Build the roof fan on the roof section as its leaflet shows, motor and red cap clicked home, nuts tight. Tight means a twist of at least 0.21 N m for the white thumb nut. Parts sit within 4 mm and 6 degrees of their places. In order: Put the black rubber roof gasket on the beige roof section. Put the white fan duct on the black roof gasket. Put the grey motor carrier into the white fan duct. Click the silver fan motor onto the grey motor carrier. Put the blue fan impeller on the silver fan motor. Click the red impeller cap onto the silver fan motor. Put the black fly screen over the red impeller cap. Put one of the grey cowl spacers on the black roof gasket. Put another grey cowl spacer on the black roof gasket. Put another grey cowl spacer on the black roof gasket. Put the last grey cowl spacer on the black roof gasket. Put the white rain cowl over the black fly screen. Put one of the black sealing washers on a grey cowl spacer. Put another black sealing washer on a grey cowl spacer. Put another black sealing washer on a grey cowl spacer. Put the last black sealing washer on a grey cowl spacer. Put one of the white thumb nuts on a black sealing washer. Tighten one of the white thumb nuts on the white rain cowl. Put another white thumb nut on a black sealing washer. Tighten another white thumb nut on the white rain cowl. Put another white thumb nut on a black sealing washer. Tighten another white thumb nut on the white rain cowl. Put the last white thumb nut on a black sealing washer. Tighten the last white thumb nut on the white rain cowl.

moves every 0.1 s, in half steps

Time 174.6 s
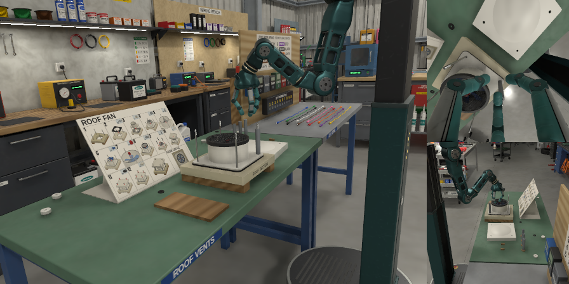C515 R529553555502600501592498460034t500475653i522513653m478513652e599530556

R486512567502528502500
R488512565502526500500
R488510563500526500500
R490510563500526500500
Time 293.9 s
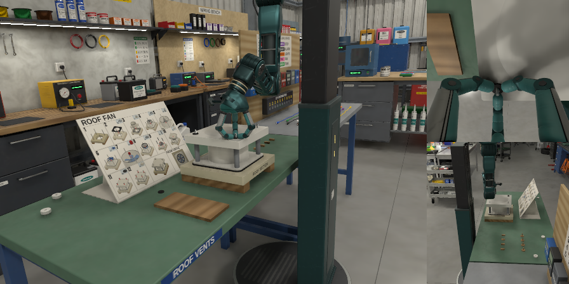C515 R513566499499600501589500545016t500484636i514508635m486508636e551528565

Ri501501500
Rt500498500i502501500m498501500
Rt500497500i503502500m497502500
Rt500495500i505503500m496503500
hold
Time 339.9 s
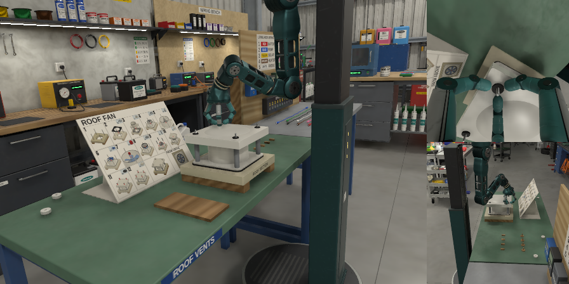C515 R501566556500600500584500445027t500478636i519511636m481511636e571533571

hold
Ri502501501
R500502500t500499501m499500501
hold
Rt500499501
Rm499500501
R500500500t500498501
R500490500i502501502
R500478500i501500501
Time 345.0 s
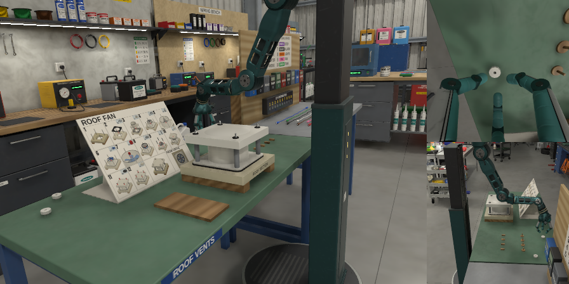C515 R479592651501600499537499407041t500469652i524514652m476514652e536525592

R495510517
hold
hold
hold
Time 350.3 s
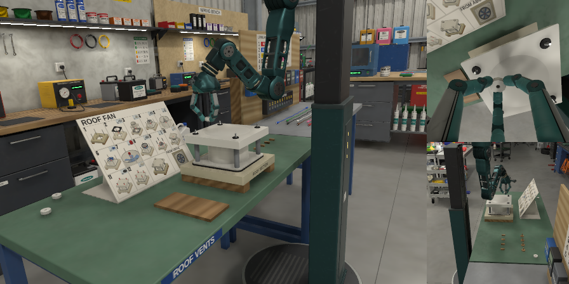C515 R491551524500600500599500512022t500481651i517510651m484510651e551532558

R521498396500468500500
R523498396500470500500
R527496399498472500500
R531496400498472500500
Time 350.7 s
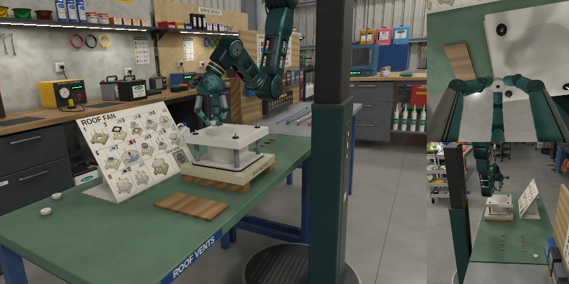C515 R496550501500600501594500534022t500481651i517510651m484510651e548530548

R535498401498474500500
R540498404498474500500
R544498404498474500500
R548498407498476500500
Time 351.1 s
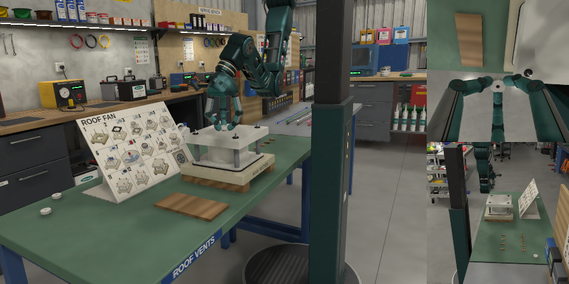C515 R505550479500600501585500553022t500481651i517510651m484510651e548526537

R549498409498476500500
R552498418498478500500
R550498428498480500500
R538498446498486500500
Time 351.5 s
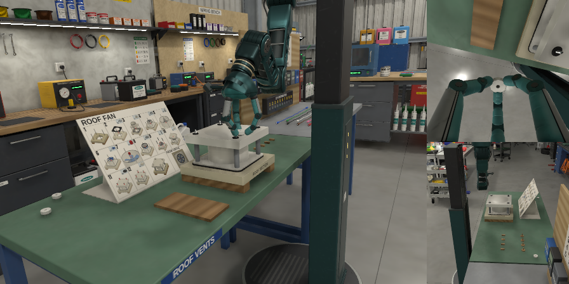C515 R514550463500600501576500565022t500481651i517510651m484510651e550522527

R527498464498490500500
R513498484
R503498494
hold
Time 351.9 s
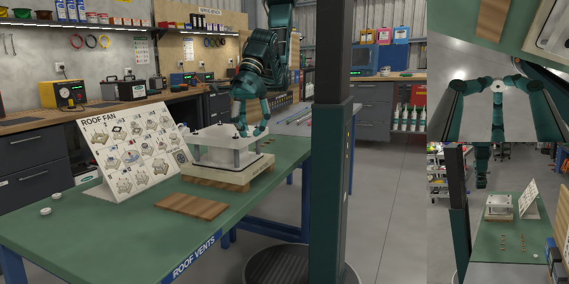C515 R519550456500600500572500570022t500481651i517510651m484510651e551520525

Rt500523488i468483477
hold
R500496502
R500490502t500523487i468483477e500490500
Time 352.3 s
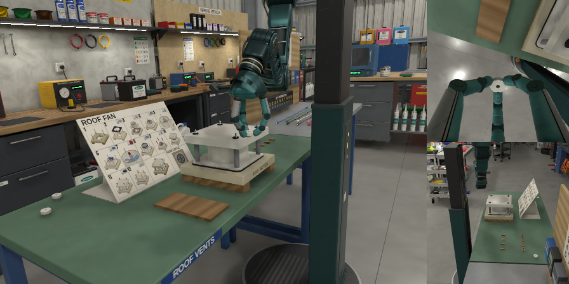C515 R519549456500600500572500570022t500480651i517510651m484509651e551520525

R500490500i468483477m531482477e500488500
R500496500i468483477
Ri468483477
Ri468483477
Ri468483477
Ri468483477
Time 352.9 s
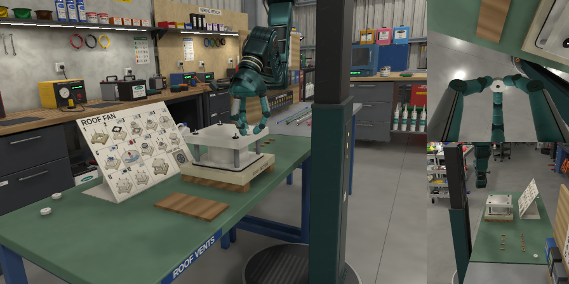C515 R519548456500600500572500569022t500480651i517510651m484509651e551519525

Ri468483477 B497500501
Ri468483477 B489500504
Ri468483477 B478500507
Ri468483477 B466500511
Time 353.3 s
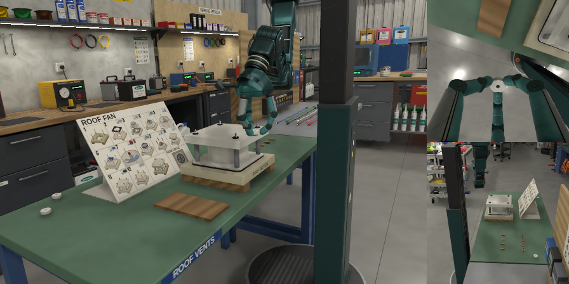C515 R525548452500600500571500570022t500480651i517510651m484509651e555519522

Ri468483477 B456499515
Ri468483477 B448499518
Ri468483477 B442499518
Ri468483477 B437499520
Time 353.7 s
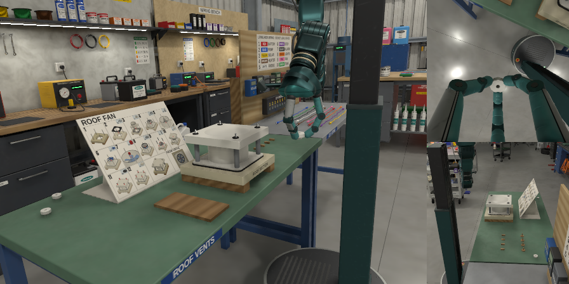C515 R549548439500600500568500574022t500480651i517510651m484509651e576519510

Ri468483477 B435499522
Ri468483477 B436499521
Ri468483477 B439499520
Ri468483477 B444499519
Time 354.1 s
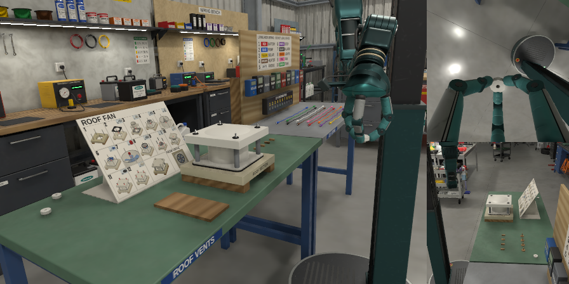C515 R586548422500600500562500578022t500480651i517510651m484509651e604519496

Ri468483477 B450499517
Ri468483477 B459499513
Ri468483477 B470499509
R495500503500500498500i468483477 B481500505
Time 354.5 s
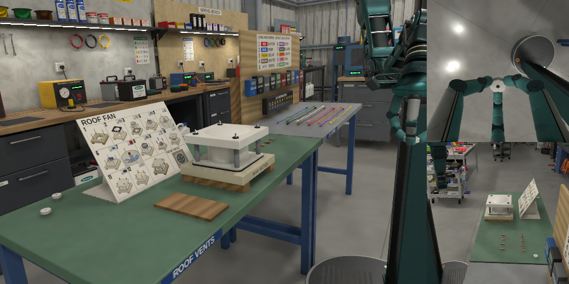C515 R606548414499600500559500581022t500480651i517510651m484509651e623519488

R493500503i468483477
Ri468483477 B501500494
Ri468483477 B507500483
Ri468483477 B511499471
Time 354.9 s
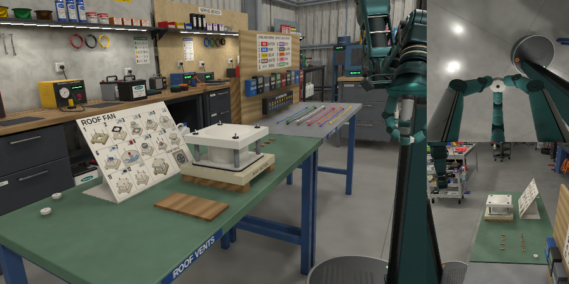C515 R600548416500600501562499579022t500480651i517510651m484509651e623519488

Ri468483477 B515499460
R498500502i468483477 B519499450
Ri468483477 B522499441
Ri468483477 B524498434
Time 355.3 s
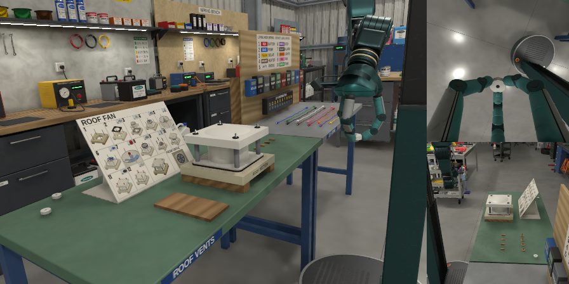C515 R575548429500600500574499568022t500480651i517510651m484509651e610519496

R497498504i468483477 B526498428
R499498504i468483477 B527498426
Ri468483477 B527498426
Ri468483477 B527498425
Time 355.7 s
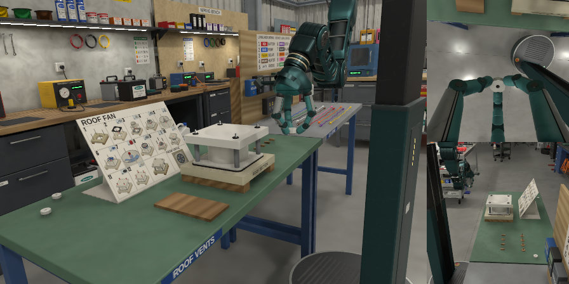C515 R544548455501600500587499549022t500480651i517510651m484509651e594519511

Ri468483477 B527498428
Ri468483477 B525498433
Ri468483477 B522498439
Ri468483477 B519499448
